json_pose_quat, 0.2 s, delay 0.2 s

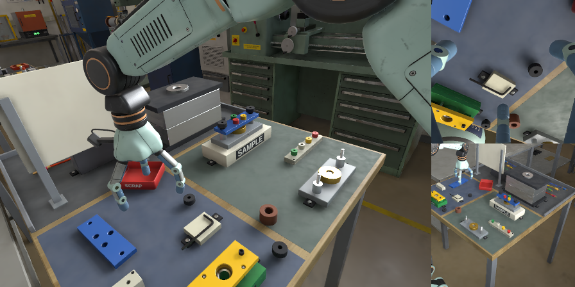R 506 224 963, -1 0 -100, 24 -97 0, 113, tips 0 -65 146, 56 32 147, -56 32 147. Base. Camera 69 341 1303, 71 -49 -51, -60 -80 -8
{"arm": {"position": [0.506, 0.224, 0.963], "rotation": [0.002, 0.992, 0.123, -0.005], "gripper": 0.113, "thumb": [0.000, -0.065, 0.146], "index": [0.056, 0.032, 0.147], "middle": [-0.056, 0.032, 0.147]}, "base": [0.000, 0.000, 0.000]}

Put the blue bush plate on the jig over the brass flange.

{"arm": {"position": [0.539, 0.301, 0.925], "rotation": [-0.001, 0.993, 0.116, -0.001]}}
